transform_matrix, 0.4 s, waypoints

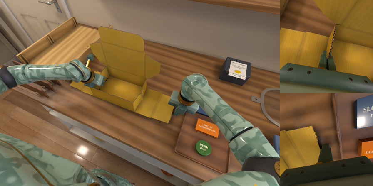R 485 -317 16, 0 10 -99, -10 -99 -10, 0. L 538 89 33, 51 -5 -86, -9 -100 0, 3. Base. Camera 144 -269 605, 55 20 -81, 32 -95 -3
right matrix: 0.995 -0.104 0.001 0.485 -0.103 -0.989 0.103 -0.317 -0.009 -0.103 -0.995 0.016; gripper: 0.000
left matrix: 0.857 -0.093 0.506 0.538 -0.078 -0.996 -0.050 0.089 0.509 0.004 -0.861 0.033; gripper: 0.003
base: 0.000 0.000 0.000

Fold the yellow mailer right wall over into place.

right matrix: 0.996 -0.094 0.008 0.490 -0.095 -0.990 0.105 -0.305 -0.002 -0.106 -0.994 0.015
left matrix: 0.857 -0.093 0.506 0.538 -0.076 -0.996 -0.053 0.089 0.509 0.007 -0.861 0.034; gripper: 0.000
